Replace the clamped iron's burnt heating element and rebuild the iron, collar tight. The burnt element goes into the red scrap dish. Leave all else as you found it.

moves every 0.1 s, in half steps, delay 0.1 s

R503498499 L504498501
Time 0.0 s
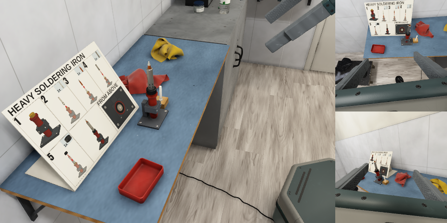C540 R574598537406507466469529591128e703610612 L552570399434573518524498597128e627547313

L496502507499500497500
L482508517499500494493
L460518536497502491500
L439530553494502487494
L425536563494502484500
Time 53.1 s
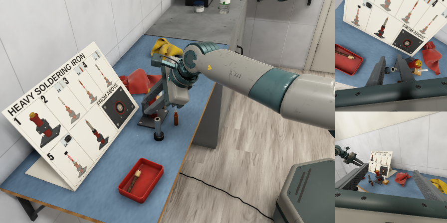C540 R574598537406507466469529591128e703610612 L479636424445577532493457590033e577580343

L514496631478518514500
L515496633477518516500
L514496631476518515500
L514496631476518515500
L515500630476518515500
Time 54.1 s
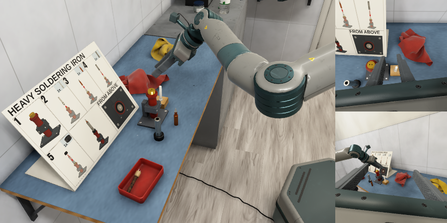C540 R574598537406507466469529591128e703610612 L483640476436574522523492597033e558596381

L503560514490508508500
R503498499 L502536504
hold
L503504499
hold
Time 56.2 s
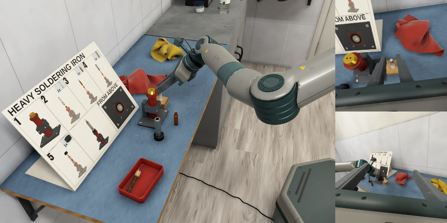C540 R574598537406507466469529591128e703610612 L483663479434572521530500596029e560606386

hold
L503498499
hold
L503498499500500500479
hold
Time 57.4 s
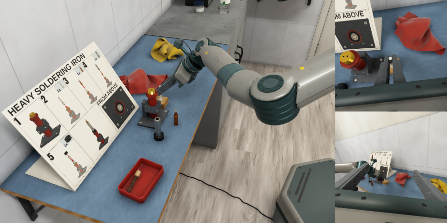C540 R574598537406507466469529591128e703610612 L484664479434573520530500596009e560606387

L506422499
L503404499
L503388499
L501376498
L500376493498500499500
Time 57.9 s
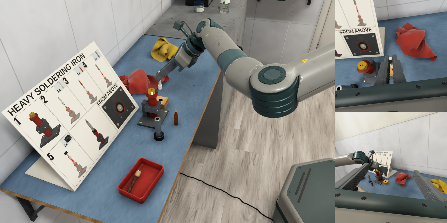C540 R574598537406507466469529591128e703610612 L484646479434573520530500596009e558599385

L495390475
L488412453499500497500
L480446425
L474474406499498497500
L475496411
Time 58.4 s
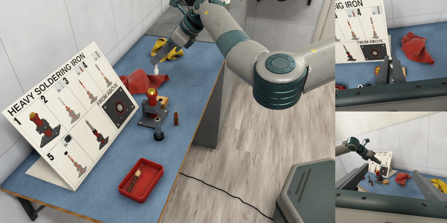C540 R574598537406507466469529591128e703610612 L481627471435574520530500596009e556589380

L480510429499500497500
L488520456
L496526478
L501520491
L502510497
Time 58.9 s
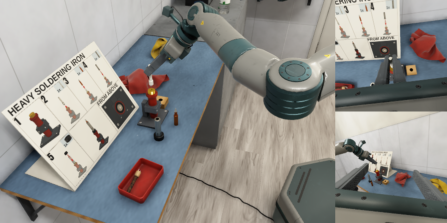C540 R574598537406507466469529591128e703610612 L478631459436575520529500596009e560588370

hold
hold
L502500501500498500500
L500504500
L500508500498498499500
L502510501
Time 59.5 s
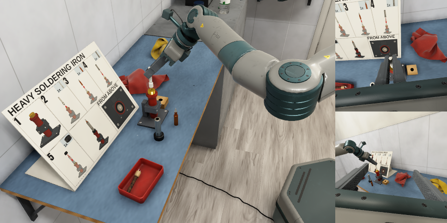C540 R574598537406507466469529591128e703610612 L477632458436575519529500596009e560588370

L502510501
L503510499
L503510499
L503510499
L503508499
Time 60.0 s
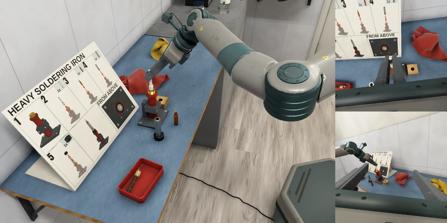C540 R574598537406507466469529591128e703610612 L477635459437575518528500596009e560589371

hold
hold
hold
L503502499500500500524
hold
hold
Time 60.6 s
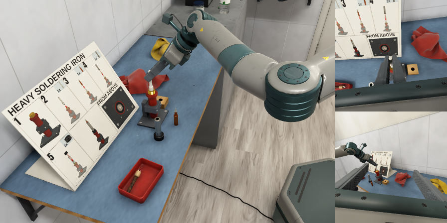C540 R574598537406507466469529591128e703610612 L477635459436575518528500596013e560589371

hold
L511496498
L528494494
L550496485
L573500477
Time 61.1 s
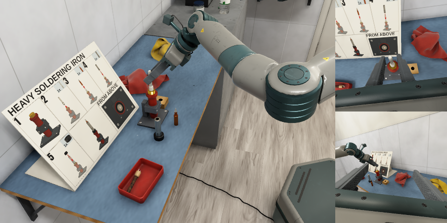C540 R574598537406507466469529591128e703610612 L478636458436575518528500596033e561590370

L583520469500496500503
L581546465502490501500
L568574466502488501500
L549588473502488501500
L532586481
